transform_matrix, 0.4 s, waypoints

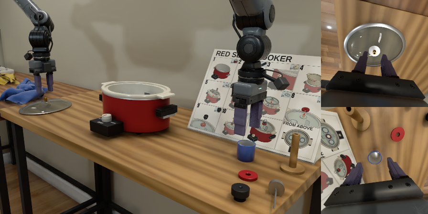R 371 -570 92, 0 1 -100, -100 -6 0, 72. L 213 301 83, 0 0 -100, 100 5 0, 40. Base. Camera -361 -991 369, 67 69 -26, 72 -70 0
right matrix: 0.055 -0.998 0.000 0.371 -0.998 -0.055 0.006 -0.570 -0.006 0.000 -1.000 0.092; gripper: 0.072
left matrix: -0.052 0.999 0.000 0.213 0.999 0.052 -0.001 0.301 -0.001 -0.001 -1.000 0.083; gripper: 0.040
base: 0.000 0.000 0.000

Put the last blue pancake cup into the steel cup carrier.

right matrix: 0.054 -0.999 0.002 0.370 -0.999 -0.054 0.002 -0.571 -0.002 -0.002 -1.000 0.033
left matrix: -0.052 0.999 -0.001 0.213 0.999 0.052 -0.001 0.301 -0.001 -0.001 -1.000 0.083
